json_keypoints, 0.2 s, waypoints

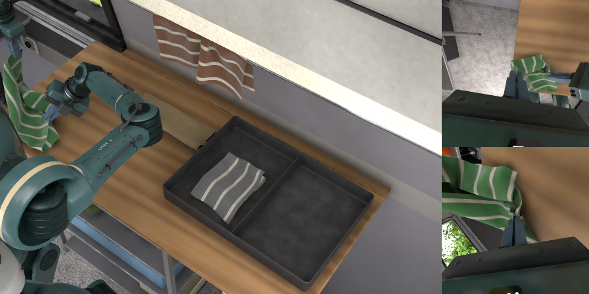R 362 184 35, -41 52 -75, 46 -59 -66, 2. L 409 334 159, 0 0 -100, -9 -100 0, 3. Base. Camera -254 -878 1290, 50 38 -78, 60 -80 0
{"right": {"points": [410.3, 121.5, 124.3, 356.5, 191.0, 41.9, 366.7, 177.9, 27.1]}, "left": {"points": [408.2, 333.9, 278.9, 407.8, 322.9, 158.9, 409.8, 345.4, 158.9]}, "base": [0.0, 0.0, 0.000]}

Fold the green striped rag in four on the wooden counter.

{"right": {"points": [416.6, 113.0, 136.0, 362.9, 182.5, 53.5, 372.4, 171.0, 40.1]}, "left": {"points": [408.1, 329.7, 288.6, 408.4, 319.4, 168.6, 408.9, 340.8, 168.6]}, "base": [0.0, -0.1, 0.000]}
